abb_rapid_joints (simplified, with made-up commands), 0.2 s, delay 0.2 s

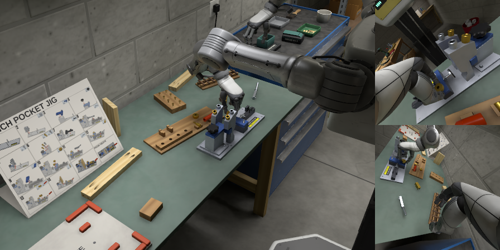R joints 59 88 -66 98 120 -49 -44, 609 -456 1057, 0 0 -100, 57 82 0, 51, tips 13 17 134, 25 85 136, 7 85 135, -11 44 71. L joints 92 8 -123 53 -30 81 32, 526 -66 922, 0 -2 -100, 99 -13 0, 10, tips 15 -32 134, 17 -67 136, 7 -48 67, -11 -47 60. Torso joints 817. Base. Camera -51 1103 1806, 45 -67 -59, -83 -55 0
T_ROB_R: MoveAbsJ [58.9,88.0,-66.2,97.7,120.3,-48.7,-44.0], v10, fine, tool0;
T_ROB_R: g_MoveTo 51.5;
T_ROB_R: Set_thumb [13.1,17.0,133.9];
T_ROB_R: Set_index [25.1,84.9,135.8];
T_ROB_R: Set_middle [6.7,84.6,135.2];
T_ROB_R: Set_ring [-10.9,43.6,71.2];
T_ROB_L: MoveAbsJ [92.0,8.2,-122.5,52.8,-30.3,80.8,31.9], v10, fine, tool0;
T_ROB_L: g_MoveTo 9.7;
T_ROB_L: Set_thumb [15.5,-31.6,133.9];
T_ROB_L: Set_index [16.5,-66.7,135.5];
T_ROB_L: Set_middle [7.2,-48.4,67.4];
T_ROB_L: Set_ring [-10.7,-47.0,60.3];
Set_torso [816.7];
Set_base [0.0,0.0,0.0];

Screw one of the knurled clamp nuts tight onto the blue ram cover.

T_ROB_R: MoveAbsJ [59.0,88.1,-66.2,97.7,120.3,-48.8,-43.9], v10, fine, tool0;
T_ROB_R: g_MoveTo 51.3;
T_ROB_R: Set_thumb [13.0,16.3,133.9];
T_ROB_R: Set_index [25.1,84.8,135.8];
T_ROB_R: Set_middle [6.8,84.9,135.2];
T_ROB_R: Set_ring [-10.9,43.6,71.3];
T_ROB_L: MoveAbsJ [97.4,-0.4,-123.0,52.6,-52.6,89.2,-2.3], v200, fine, tool0;
T_ROB_L: g_MoveTo 0.0;
T_ROB_L: Set_thumb [15.5,-51.8,127.9];
T_ROB_L: Set_index [19.7,-46.8,128.3];
T_ROB_L: Set_middle [7.1,-48.0,67.9];
T_ROB_L: Set_ring [-10.6,-46.3,60.6];
Set_base [-0.2,0.1,0.0];
